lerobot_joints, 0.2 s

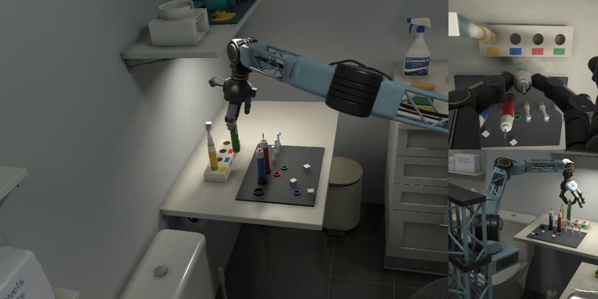R joints -45 66 -79 74 72 75 44, 918 145 1034, 25 4 -97, 32 -95 5, 21, tips 0 -24 176, 30 95 176, 0 20 178, -30 95 176. Torso joints 470. Base. Camera 35 1268 1800, 55 -65 -52, -81 -58 -12
{"j1.pos": -45.2, "j2.pos": 65.7, "j3.pos": -78.7, "j4.pos": 73.5, "j5.pos": 72.0, "j6.pos": 74.6, "j7.pos": 44.4, "grip.pos": 14, "thumb_x.pos": 0.0, "thumb_y.pos": -24.1, "thumb_z.pos": 175.7, "index_x.pos": 30.3, "index_y.pos": 94.9, "index_z.pos": 176.0, "middle_x.pos": 0.0, "middle_y.pos": 19.9, "middle_z.pos": 177.8, "ring_x.pos": -30.3, "ring_y.pos": 94.9, "ring_z.pos": 176.1, "t1.pos": 470.1, "forward.pos": 0.0, "left.pos": 0.0, "turn_left.pos": 0.0}

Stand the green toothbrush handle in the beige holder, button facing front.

{"j1.pos": -37.1, "j2.pos": 66.6, "j3.pos": -75.3, "j4.pos": 65.7, "j5.pos": 74.6, "j6.pos": 77.1, "j7.pos": 30.0, "grip.pos": 4, "thumb_x.pos": 0.0, "thumb_y.pos": -12.4, "thumb_z.pos": 171.7, "index_x.pos": 30.3, "index_y.pos": 94.5, "index_z.pos": 176.2, "middle_x.pos": 0.0, "middle_y.pos": 2.6, "middle_z.pos": 171.3, "ring_x.pos": -30.3, "ring_y.pos": 94.4, "ring_z.pos": 176.3, "t1.pos": 470.7, "forward.pos": -0.1, "left.pos": 0.0, "turn_left.pos": 0.0}
